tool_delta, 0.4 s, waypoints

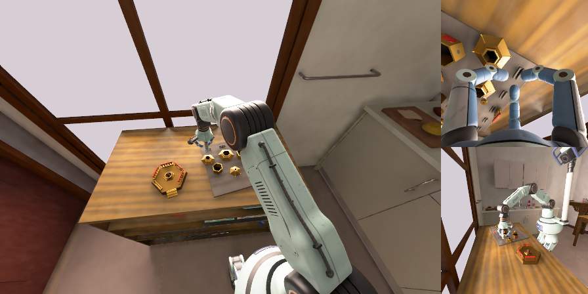R -87 648 542, -2 100 0, -29 -1 96, 25, tips 0 -20 133, 18 10 132, -18 10 132. Base. Head -6 50. Camera 715, 0 77 64, 100 0 0

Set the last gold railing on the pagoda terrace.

R358537505501498502501t500500499i500499499m500500500
